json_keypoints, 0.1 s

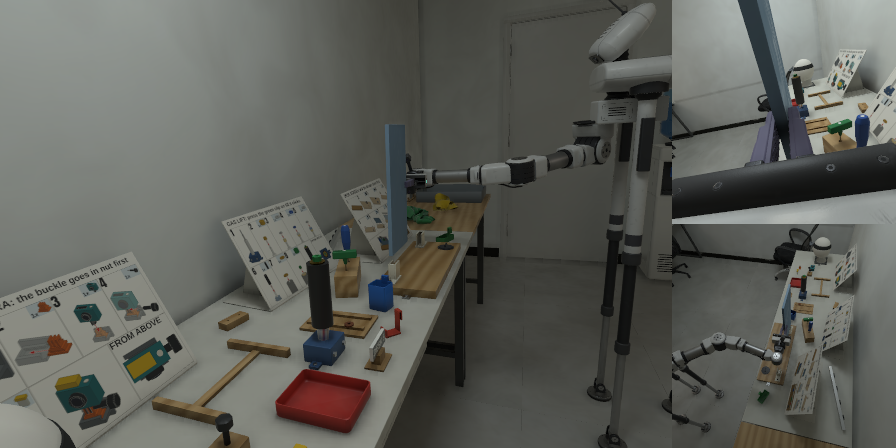R 840 459 306, -1 100 4, 100 1 0, 12. Base. Camera 466 1848 517, 41 -89 -23, -91 -40 -7
{"arm": {"points": [841.0, 339.0, 301.1, 824.4, 458.8, 305.6, 856.3, 459.0, 305.7]}, "base": [0.0, 0.0, 0.000]}

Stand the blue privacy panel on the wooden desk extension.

{"arm": {"points": [837.9, 328.4, 284.3, 828.4, 448.1, 292.4, 848.4, 448.1, 292.2]}, "base": [-0.1, 0.1, 0.000]}
